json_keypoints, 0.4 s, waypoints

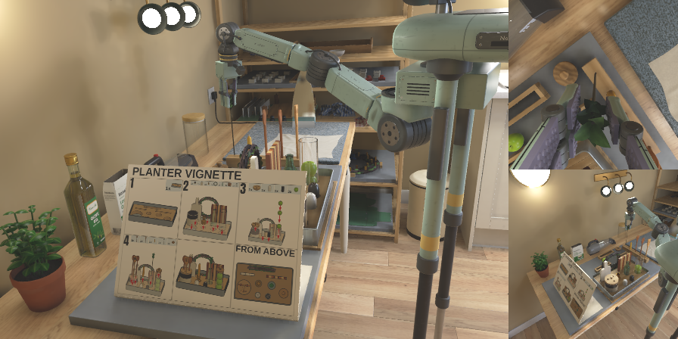R 895 -64 283, 9 0 -100, -27 -96 -3, 25. Base. Camera -116 1152 625, 56 -74 -37, -81 -58 -7
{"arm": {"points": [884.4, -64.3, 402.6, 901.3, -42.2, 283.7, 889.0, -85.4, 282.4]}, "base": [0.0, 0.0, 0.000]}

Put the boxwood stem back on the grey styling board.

{"arm": {"points": [884.1, -65.1, 394.2, 899.4, -48.4, 275.2, 890.3, -80.6, 274.2]}, "base": [0.0, 0.1, 0.000]}
